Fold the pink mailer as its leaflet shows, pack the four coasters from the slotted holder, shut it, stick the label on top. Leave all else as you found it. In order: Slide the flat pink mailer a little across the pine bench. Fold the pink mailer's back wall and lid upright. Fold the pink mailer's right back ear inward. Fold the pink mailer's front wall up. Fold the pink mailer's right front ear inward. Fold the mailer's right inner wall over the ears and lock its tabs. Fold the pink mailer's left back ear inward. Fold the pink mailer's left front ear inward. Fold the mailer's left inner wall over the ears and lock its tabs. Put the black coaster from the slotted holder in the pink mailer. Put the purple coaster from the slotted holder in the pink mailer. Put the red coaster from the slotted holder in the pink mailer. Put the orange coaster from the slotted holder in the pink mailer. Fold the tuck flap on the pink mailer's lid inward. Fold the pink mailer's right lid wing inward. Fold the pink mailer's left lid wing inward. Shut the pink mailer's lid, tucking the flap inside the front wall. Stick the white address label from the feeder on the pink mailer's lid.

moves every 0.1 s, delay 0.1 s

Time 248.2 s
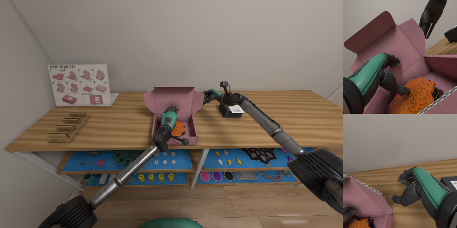C542 R547602395426563524523491597046t515516624i521578625m504578625r487578621l472581609e594576277 L507617369518567572485574435086t516502624i521401626m504402626r487402622l472401605e436603256 E500537

R499502476499495503500 Lt502514496r500498499
R494502467498493506500i500495500m500495500r500495500l500496500 Lt500514496
R486502468497490508500t500504500i500495500m500495500r500495500l500496500 Lt500514496
R477502476497489508500t500503500i500495500m500495500r500495500l500496500 Lt499514496
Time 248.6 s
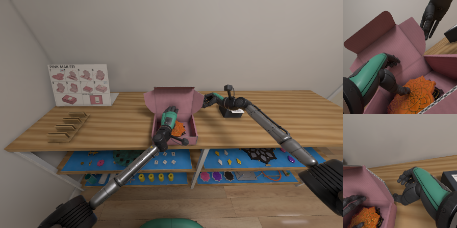C542 R545602385421559516516494599035t515523624i521572625m504573625r487573622l473576609e598578271 L507617369518567572484574435086t516502624i521401626m504402626r488402621l472401605e436603256 E500537

R473503485497490507500t500502500i500495500m500495500r500495500l500496500 Lt501514497
R472502493498492505500t501501501i500495500m500495500r500495500l500495500 Lt501514497
R474502500499494502500t501501501i500495500m500495500r500495500l500495500e490501509 Lt500514497r500497500
R478501504t501501501i500495500m500495500r500495500l500495500e491498510 Lt499514496
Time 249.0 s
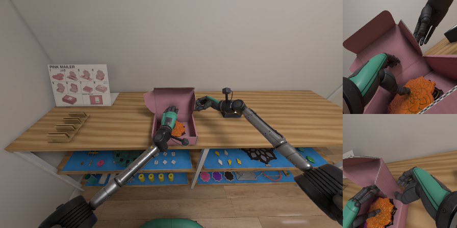C542 R534602379415553504503497600023t513528624i521567626m504566625r487566622l473570609e596581271 L506617369517567572485574435086t514503624i521401626m504402626r487402621l472401605e436603256 E500537

R479502505t502503500i500499500m500495500r500495500l500495500 Lr500497500
R481502506t502504500i500500499m500495500r500495500l500495500 Lt505514496r500497500
R485502506t502504500i500500499m500495500r500495500l500494500
R489502506t502504500m500495500r500495500l500494500
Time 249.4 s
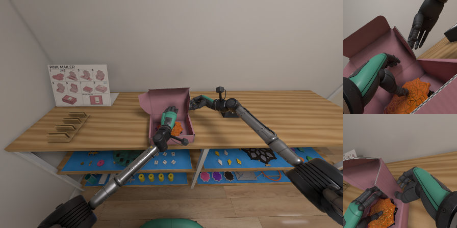C542 R528603381415553503502498600018t513531624i521568625m504559625r487560622l473564609e592581274 L506617369517567572484574435087t511503623i521401626m504402626r487400622l472401605e436603256 E500537

R492502505t502505500i501500500m500495500r500495500l500494500
R494502504t502505500i500501500m500495500r500495500l500494500 Lt501513497r500501500
Rt502505500m500495500r500495500l500494500 Lt506513497r500502500
Rt501505500m500495500r500496500l500495500
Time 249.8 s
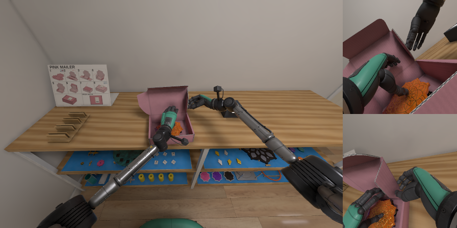C542 R526603382415553503502498600011t514535625i521569625m504553625r487554622l472556610e591580275 L506617369517567572484574435087t510503623i521401626m504402626r487400622l472401605e435603256 E500537

Rt501506500i500501501m500497500
Rt501506500
R494502502t502506500
Rt503512496i501495499m500497499r500503500l500503500
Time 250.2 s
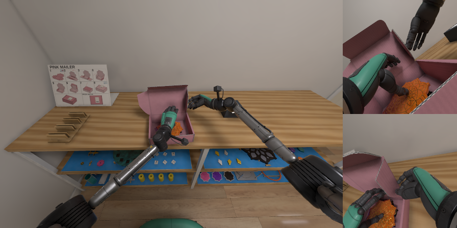C542 R526603382415553503502497600005t513540625i520570626m504551625r487551622l473553610e590580275 L506617369517567572484574435087t512503623i521401626m504402626r487401622l472401605e435603256 E500537

Rt504524489i500486496m501494496r500501500l500501500
Rt505531483i500480494m501489495 Lt503513496
Rt504525486i500484495 Lt503513496
Rt502516490
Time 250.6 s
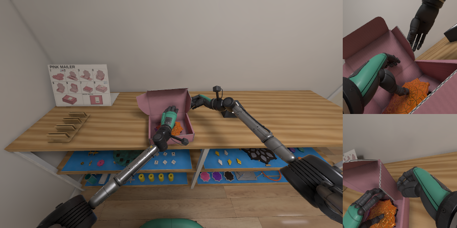C542 R526603382415553503502498600000t516556618i521563624m504547624r487552622l473554610e590580275 L506617369517567572484574434087t513503623i521401626m504402626r487401622l472401605e436603256 E500537

R497500501t502515491m500494496 Lt500513497
Lt504513497
Rt502514492 Lt505513497
Rm501497498
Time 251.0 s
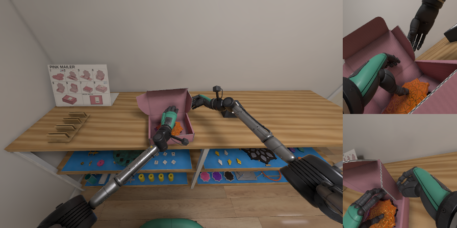C542 R526603382415553503502498600000t516557618i521563624m504545622r487552622l473554609e590580275 L506617369517567572484574434087t512503623i521401626m504402626r487401622l472401605e436603256 E500537

hold
Rt502506497i499493499m500503501r500505501l499505501
R498500500t499478507i499511503m499525506r499522503l496517503 Lt500513496
R499500499t498453508i500526503m499542505r499535502l498537499 Lt503513497
R500501498t498446507i500532501m498544503r500536500l500536496 Lt505513497
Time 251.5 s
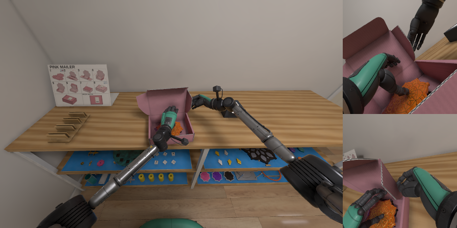C542 R526603382415553503502497600000t516553620i521568626m503557626r487565624l470565612e591580275 L506617369517568572484574434087t512503623i521401626m504402626r488402622l472401605e436603256 E500537

R502502496t500446503i501526499m501527499r502523498l502523495
R506501495t504455493i500513498m501515498r501512498l503511496 Lt505513496
R509500496t504468491m501509498r501507498l501506497 Lt503513496
R513500497t501494498 Lt503514496
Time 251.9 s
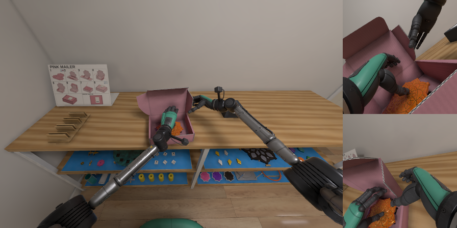C542 R528603380415553502501498600093t515489623i521598626m504594626r488595623l472596607e593581273 L507617369517567572484574434086t514503623i521401626m504402626r487401622l472401605e436603256 E500537

R515501498t499510502r500503499 Lt499513497
R515501499500501500500t499514505 Lt503514497
R514501501500502500500
R513500503500503500500t500503501 Lt503513497
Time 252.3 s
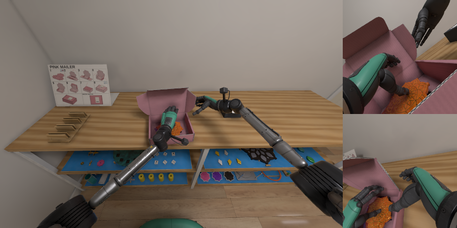C542 R534603379415553504503497600091t515493624i521599626m504599625r488599622l473597606e596581271 L507617369517567572484574435087t512503624i521401626m504402626r487401622l472401605e436603256 E500537

R515501505500503499500 Lt502513496
R519501507500502499500 Lt504513496
R517501506500501499500
Lt502513497
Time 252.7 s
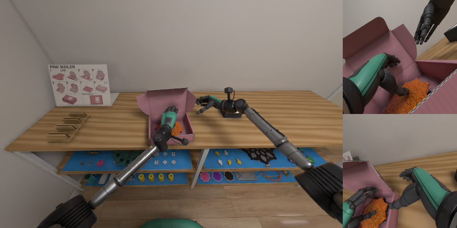C542 R541603381416554507506497600089t515495624i521599626m504599625r488599621l473597606e597580271 L506617369517567572484574434087t513503623i521401626m504402626r487401622l472401605e436603256 E500537

Lt504513497
Lt500513497
Rm500499500r500499500l500499500 Lt504513497
R499499506500499500500t500506500i500495500m500493500r500494500l500494503 L500509501
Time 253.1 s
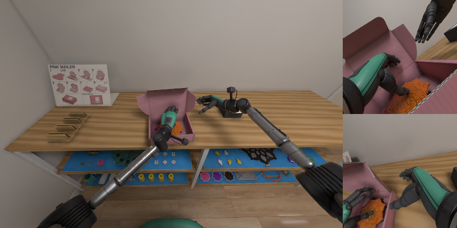C542 R542603381416554507506497600089t515495624i521599626m504599625r488599621l473596607e597580271 L507617369517567572484574435087t512503624i521401626m504402626r487401622l472401605e436603256 E500537

R497497512500496499500t500512500i500489500m500488500r500488500l500489503 L499512501t505513496
R495495516500493499500i500489500m500488500r500488500l499488501 L499513501
R494495518500492499500t500511500i500490500m500488501r500488500l500494500
R495496519500493499500t500511500i500489500m500489500r500490500l500496500
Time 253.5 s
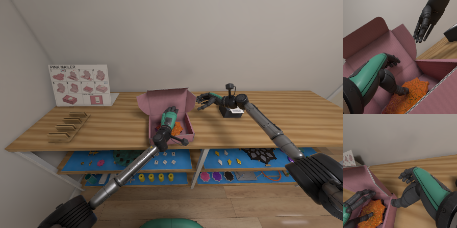C542 R541601386416555501499497600067t515506625i521588626m504587625r488587621l473583609e593578276 L507618369517567572484574434085t513501623i521401626m504402626r487401622l472401605e436603257 E500537

R496496518500493499500i500491500m500495500r500495500l500498500 Lt504515497
R494496514500494499500t500503500i500496500m500496500r500496500 Lt503516497
R492496508501496499500t500502500i500498500 Lt504516497
R492499502501498498500t500503500i500497500m500497500 Lt505516496
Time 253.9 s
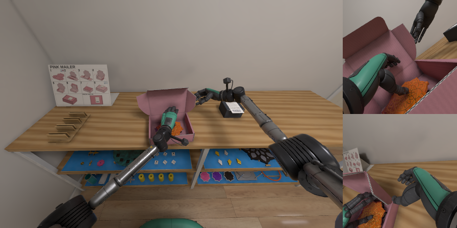C542 R537598391417556493488496599050t515514625i521579626m504578626r488579622l473580609e582571287 L507618369518568571484573434084t512501624i521401626m504402626r487401622l472401605e436603257 E500537

R493501496t500501500i500499500m500499500
R490502490499499500500t500501500
R487502485499497502500m500501500
R482502484498494503500
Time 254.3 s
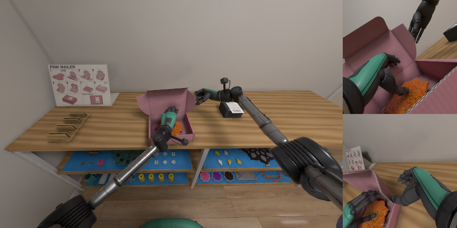C542 R533598386418556491486496599046t515517625i521578626m504577625r488578622l473580609e585574284 L507618369517568571484573434084t513501623i521401626m504402626r487401622l472401605e436603257 E500537

R479502487498492503500t500499500
R475502493498493503500
R474502498499495502500e491498506
R479501500499497500500t501498500e493497505
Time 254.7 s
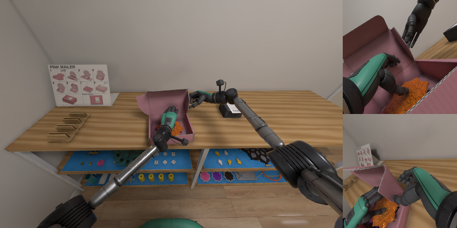C542 R523598382417553481476497597046t514517624i521578626m504578625r488578622l473580609e582575285 L507618369517568571484573434085t512501623i521401626m504402626r487401622l472401605e436603257 E500537

Re497499502
hold
R500502502t502499500
Ri500499500m500499500l500499500
R498502502t502505500i500494500m500495500r500495500l500495500
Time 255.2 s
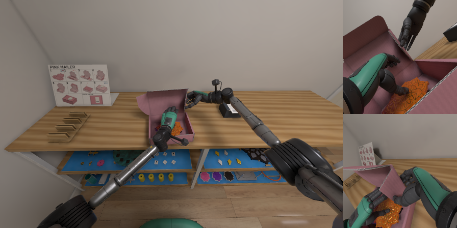C542 R520598381418553480476498597048t514515624i521578626m504578625r488578622l473580609e581575285 L507618369517568571484573434085t513501623i521401626m504402626r487401622l472401605e436603257 E500537

R495502502t501505500
R492502502i500494500m500495500r500495500l500495500
R492502503500502501500t501499500m500495500r500495500l500495500
R492501504500503501500i500499500m500495500r500495500l500495500
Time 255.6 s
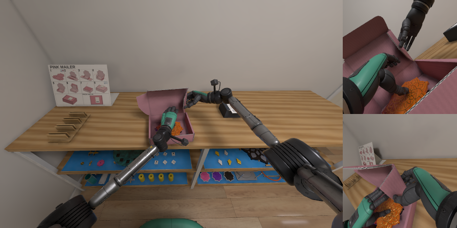C542 R518598381418553481476498597038t514519624i521572626m504572625r488573622l473575609e580575285 L506618369517568571484574434085t513501623i521401626m504402626r487401622l472401605e436603257 E500537

R493502504500503500500m500495500r500495500l500495500
R494502503500503500500m500495500r500495500l500495500
R496502504500503500500m500494500r500495500l500495500
R497502504500503500500t501502500i500498499m500499499r500495500l500496500
